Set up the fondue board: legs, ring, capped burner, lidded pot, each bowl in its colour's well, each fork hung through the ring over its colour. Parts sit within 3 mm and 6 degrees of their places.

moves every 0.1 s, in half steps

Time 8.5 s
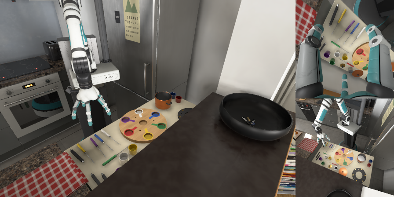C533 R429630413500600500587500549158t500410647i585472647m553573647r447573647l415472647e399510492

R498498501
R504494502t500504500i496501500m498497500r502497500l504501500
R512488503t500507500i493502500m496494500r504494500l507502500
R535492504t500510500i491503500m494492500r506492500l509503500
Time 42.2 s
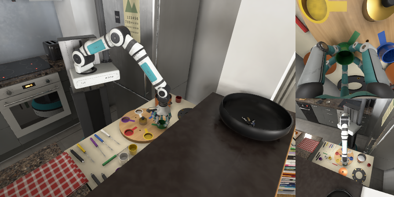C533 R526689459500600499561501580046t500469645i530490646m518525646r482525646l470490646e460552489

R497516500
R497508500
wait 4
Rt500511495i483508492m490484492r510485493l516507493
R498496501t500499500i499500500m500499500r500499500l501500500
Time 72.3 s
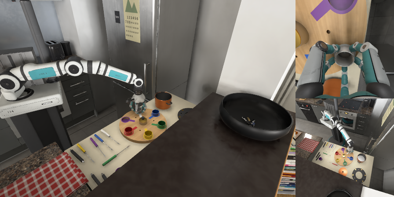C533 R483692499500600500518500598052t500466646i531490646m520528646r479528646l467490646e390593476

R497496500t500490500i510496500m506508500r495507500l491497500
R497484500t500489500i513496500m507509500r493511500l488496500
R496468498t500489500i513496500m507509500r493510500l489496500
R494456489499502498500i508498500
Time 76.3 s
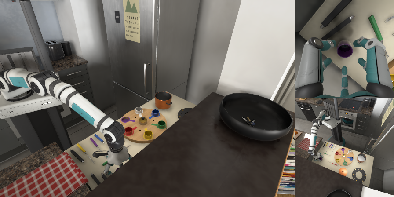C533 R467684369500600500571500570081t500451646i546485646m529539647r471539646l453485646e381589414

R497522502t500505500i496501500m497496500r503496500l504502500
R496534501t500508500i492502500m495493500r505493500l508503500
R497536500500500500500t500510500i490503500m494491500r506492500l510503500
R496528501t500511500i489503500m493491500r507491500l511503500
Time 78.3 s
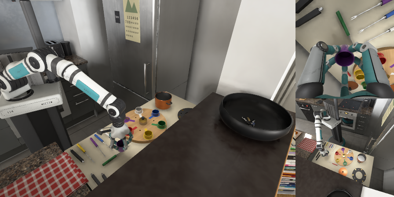C533 R465674402500600500556500583047t500469645i529490645m519525645r481526645l470491645e379566429

R488480616500482500500
R489484617502482499500
R488488618502480499500i474510485m480477483l529507484
R489494617500480500500
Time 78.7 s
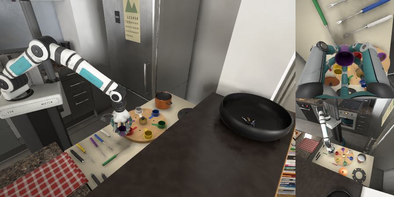C533 R463672428501600500543500590047t500469645i529490645m519525645r481525645l470490645e377556441

R489496617501480502500
R488502618501482502500
R489506617500482500500
R489514617502480499500
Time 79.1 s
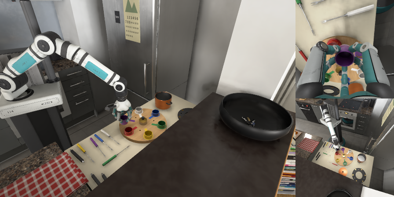C533 R462673454500600500530500595047t500469645i529491645m518525645r481525645l470490645e376554453

R489524613502482499500
R490536597500484500500
R493542578500486500500
R496538545
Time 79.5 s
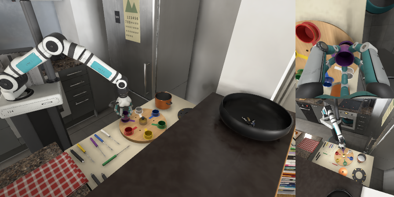C533 R460682474500600500519500598047t500469645i529491645m518525645r481525645l470490645e378557464

R496528518
R496514505
R498502501502498499500
hold
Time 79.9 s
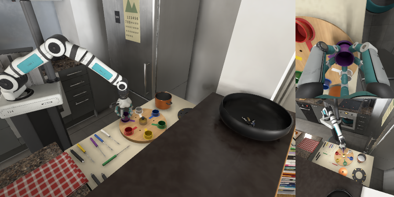C533 R460685476500600500518500598047t500469645i529491645m518525645r481525645l470490645e380559465

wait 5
R498498497
hold
R497498500i474508486m480477484l529507484
hold
hold
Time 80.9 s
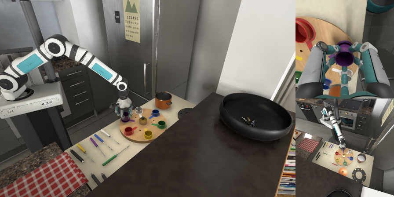C533 R460685475500600500518499598047t500469645i529490645m518525645r481525645l470490645e380559465

R497504500
R496512498
R497518500
R497522500
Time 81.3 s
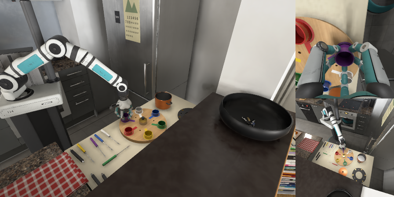C533 R460688475500600500518499598047t500469645i529490645m518525645r481525645l470490645e380561465

R497520500
R497516500
hold
hold
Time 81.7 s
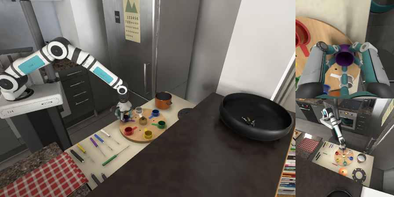C533 R460692475500600500518500598047t500469645i529490645m518525645r481525645l470490645e382563465

R498500501
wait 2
Rt500517492i480506490m485482489r515482489l522505489
R497498500t500506498i493502497m494494497r505493497l508502497
Rt500499500i500500501m500500501r500500501l500500501
Ri501500500m500501500r500501500l499500500
R497498500501500502500
Rt500500499i500500499m500500499r500500499l500500499
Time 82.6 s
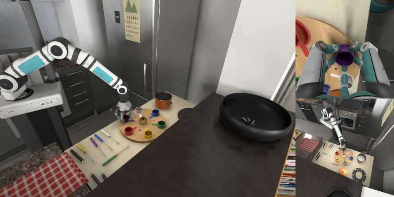C533 R460691475500600501518499598051t500467646i531490645m520527646r480527646l468490646e382563465

Rt500498500i502499500m501502500r499502500l498499500
R498496501t500492500i508498500m505506500r496506500l493498500
R498486501t500491501i509497501m505507501r495507501l492497501
R497476500t500494501i507498501r497505501l495498501
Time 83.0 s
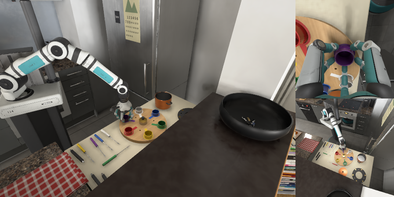C533 R460691475500600501518499598063t500460646i537488646m523531646r477532646l463488646e381563465

R497472500i503499501
R497472500
R498482501
hold
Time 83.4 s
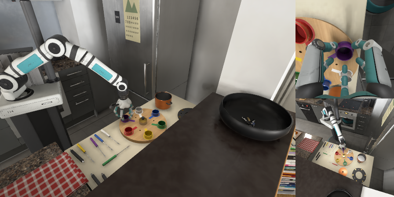C533 R460686475500600501518499598068t500458647i540487646m525534647r475534647l460487647e380560464

hold
R497498500
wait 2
Ri501500500l499500500
Rt500493502i510497502m504506502r496506502l490497502
Rt500481504i530490503m513518504r487518504l469490503
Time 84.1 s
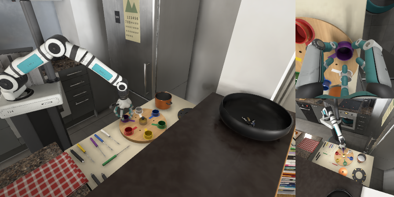C533 R460686475500600501518499598071t500456647i542486647m526535647r475535647l458486647e380560464

Rt500466503i558481492m521529502r479529502l442481492
Rt500464499i555482486m521529499r479529499l446483486
Rt500472496i542486481m516522496r484522496l458487481
Ri519494488r491513496l481494488
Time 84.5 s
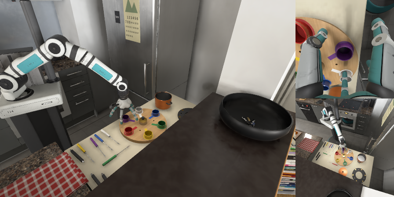C533 R460686475500600501518499598150t500416649i602467638m549567649r452567649l398467638e380560464

Rt500493498i511497491m504506498l489496491
hold
Rt500499500l497499498
R499496498502502499500t500505500m499499500r501499500l496499496
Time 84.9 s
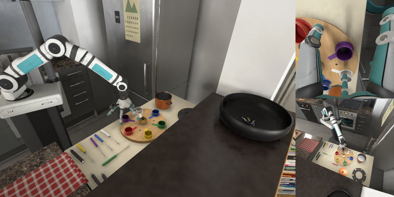C533 R460686475500600501518499598158t500409647i613464629m553573647r448573647l391464632e380560464

R497488492500508497500t500509500m497496500r503496500
R495478484499516498500t500511500m495493500r505493500
R493476468500532500500t500510500m494492500r506492500
R492478449500550500500t500508500m494492500r506491500
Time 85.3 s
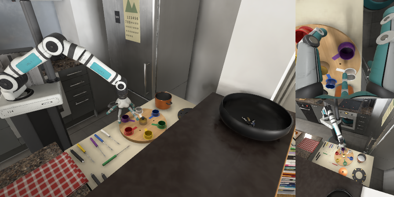C533 R459682471501600501531499595144t500422647i613464629m547566647r453566647l388464629e378557462

R491482437500562500500t500506500m494492500r506491500
R489486434500566500500t500504499m494492499r506491499
R489490431498568501500t500504499m494492499r506491499
R489492431500570503500t500506500m494492500r506491500
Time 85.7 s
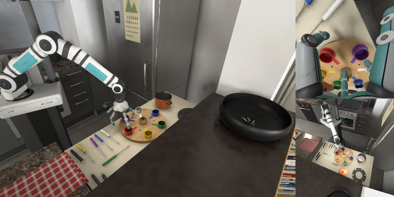C533 R457679457501600500573499568122t500429646i613464629m540556647r460555646l387464629e376554456

R489494431501570502500t500507500m494491500r506491500
R489496431498568501500t500508500m494491500r507491500
R487496432498568501500t500508500m493490500r507491500
R489498434498570501500t500508500m493491500r507491500
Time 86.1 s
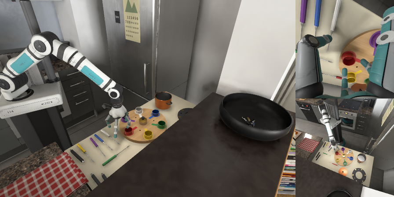C533 R455679441500600501598500521099t500438646i613464629m533545647r468544646l387464629e375553448

R489498431497570500500t500508500m493490500r507490500
R489500431499568498500t500508500m493490500r507490500
R487500432500570500500t500509500m493490500r507491500
R489500434500570500500t500510500m493490500r507491500
